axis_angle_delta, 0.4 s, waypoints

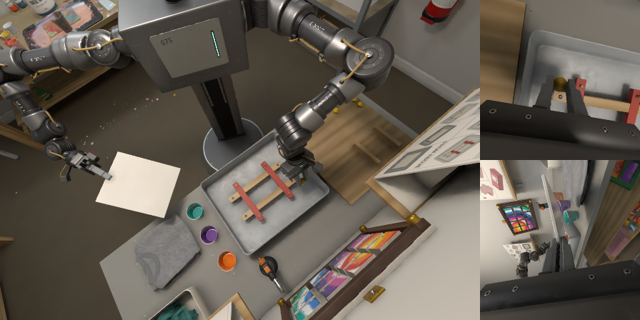R 384 -450 199, 63 71 -31, -14 -29 -95, 3. L 559 261 109, 39 16 -91, 37 -93 0, 22. Base. Camera 757 89 915, -39 -4 -92, 22 97 -14

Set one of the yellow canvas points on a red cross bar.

right position: 0.0 0.0 0.1; rotation: 0.87 -0.49 0.06 0.3; gripper: 0.0
left position: -0.1 -6.1 -1.7; rotation: 0.04 0.00 1.00 7.4; gripper: 0.0
